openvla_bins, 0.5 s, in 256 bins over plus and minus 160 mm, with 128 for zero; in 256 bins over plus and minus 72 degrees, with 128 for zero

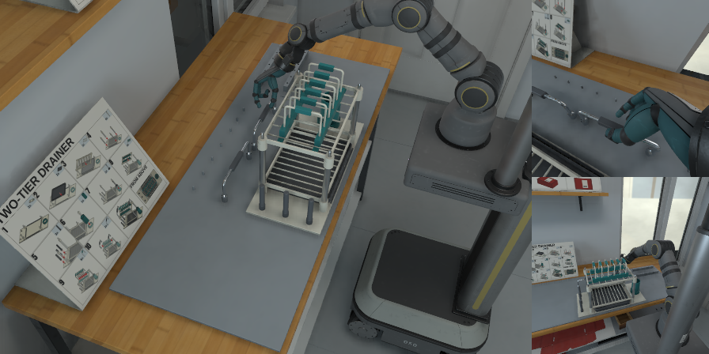R -2 -210 1587, -1 98 17, -90 -8 43, 14, tips 13 20 104, 13 58 105, 5 37 62. Base. Camera 1141, 0 -67 -74

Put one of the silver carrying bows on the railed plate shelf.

128 137 139 128 128 128 45 128 128 128 128 128 128 128 128 128 128 128 128
